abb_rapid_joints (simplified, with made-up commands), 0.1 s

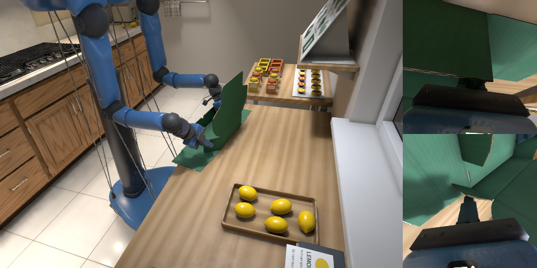R joints 13 -10 110 36 -76 7, 472 -175 60, 49 48 -73, 20 75 63, 0. L joints -13 -4 103 0 -72 0, 501 117 20, 45 -10 -89, 22 97 0, 7. Torso joints 707. Base. Camera 742 -1033 728, -28 78 -56, 95 29 -6
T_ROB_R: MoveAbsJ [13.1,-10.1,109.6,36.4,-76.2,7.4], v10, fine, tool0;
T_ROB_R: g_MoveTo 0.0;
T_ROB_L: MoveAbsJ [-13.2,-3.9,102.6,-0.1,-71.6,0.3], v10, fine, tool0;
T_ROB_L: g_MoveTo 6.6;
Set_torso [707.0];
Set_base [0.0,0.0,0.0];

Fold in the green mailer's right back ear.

T_ROB_R: MoveAbsJ [3.4,-13.1,115.3,22.5,-74.6,16.0], v600, fine, tool0;
T_ROB_R: g_MoveTo 0.4;
T_ROB_L: MoveAbsJ [-13.5,-3.8,101.4,-0.7,-70.6,0.8], v50, fine, tool0;
T_ROB_L: g_MoveTo 0.0;
Set_base [-0.1,-0.1,0.0];
